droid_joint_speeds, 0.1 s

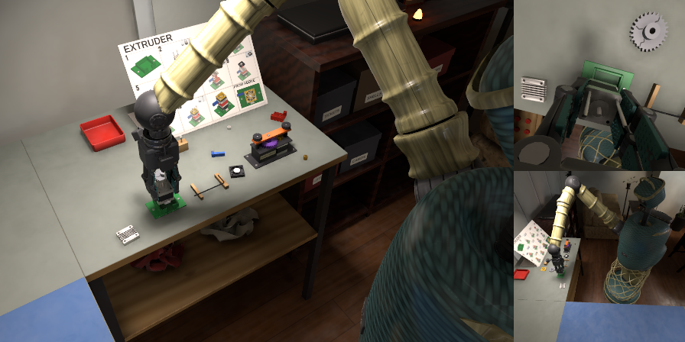R joints 143 27 15 111 -47 -42 -103, 707 -274 83, 5 1 -100, -68 -73 -4, 42. Torso joints 557. Base. Camera 293 447 895, 17 -71 -68, -97 -26 2

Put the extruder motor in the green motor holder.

[-0.01, 0.06, 0.06, 0.01, 0.02, -0.12, -0.19, 0.72, 0.000, 0.000, 0.000, 0.00]
